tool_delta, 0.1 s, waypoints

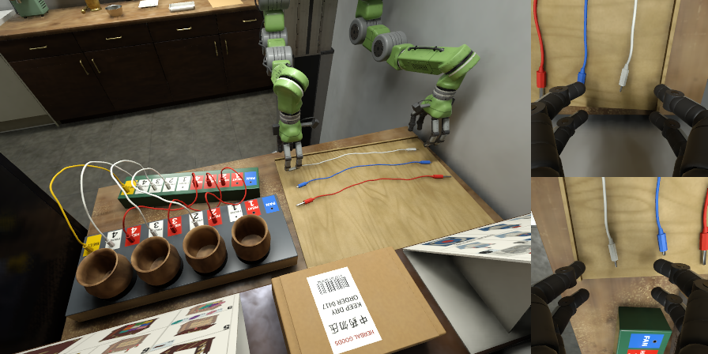R 55 600 620, 0 100 -4, 19 -4 -98, 76, tips 18 -46 147, 18 46 146, -18 46 147, -18 -46 146. L 539 599 713, 1 100 -5, -19 5 98, 76, tips 18 46 146, 18 -46 147, -18 -46 147, -18 45 147. Base. Camera 1544, -3 75 66, 100 4 0

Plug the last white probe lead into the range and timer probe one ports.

R503499503500500500478t500511488i500487486m500487486r500513485 L502501503500500500478t500488487i500513486m500513486r500488485 B500500500
